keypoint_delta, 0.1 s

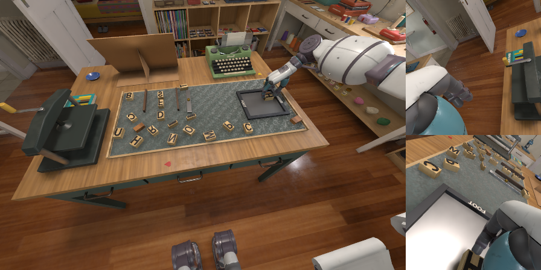R 376 519 610, 0 100 0, -99 0 -16, 28, tips 21 25 153, 22 90 155, 9 56 79. L -598 167 15, 0 100 0, 67 0 -75, 119, tips 22 14 152, 30 -130 154, 6 -130 154. Base. Camera 562, 0 84 54, 100 0 0

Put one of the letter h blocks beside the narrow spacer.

R498501510485500498515500502t501512498i501488498m500500500 L500500500 B500500500
